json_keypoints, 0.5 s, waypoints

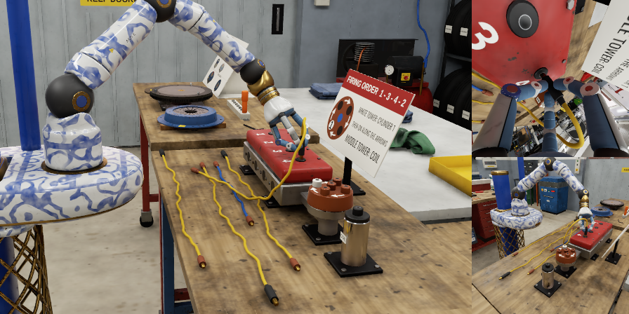R 660 25 988, 42 -52 -74, 57 -49 67, 12, tips 0 -13 144, 14 6 144, -13 5 143. Base. Camera 150 -1378 1437, 22 92 -31, 97 -22 2
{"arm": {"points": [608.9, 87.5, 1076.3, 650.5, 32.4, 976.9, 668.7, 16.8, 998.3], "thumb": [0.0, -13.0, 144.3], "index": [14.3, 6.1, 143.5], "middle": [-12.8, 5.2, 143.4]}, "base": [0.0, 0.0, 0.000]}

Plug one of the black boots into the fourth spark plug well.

{"arm": {"points": [612.5, 88.9, 1069.5, 655.2, 29.8, 973.6, 666.8, 20.3, 986.8], "thumb": [0.0, -9.0, 142.4], "index": [-6.8, -2.2, 130.6], "middle": [8.1, 2.3, 131.7]}, "base": [-0.1, -0.1, 0.000]}
